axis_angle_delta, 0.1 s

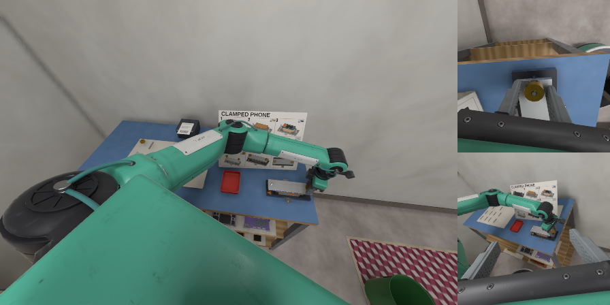R 379 -406 1373, 44 78 -45, 81 -56 -18, 110. L 588 -121 918, 2 1 -100, -99 -13 -2, 40. Base. Head 30 50. Camera 122 35 1557, 55 32 -77, 50 -87 0

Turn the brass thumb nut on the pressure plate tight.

right position: 0.0 0.0 0.0; rotation: -0.75 -0.66 0.01 0.1
left position: 0.0 -0.1 0.0; rotation: -0.01 -0.01 1.00 27.0
base: 0.0 0.0 0.0
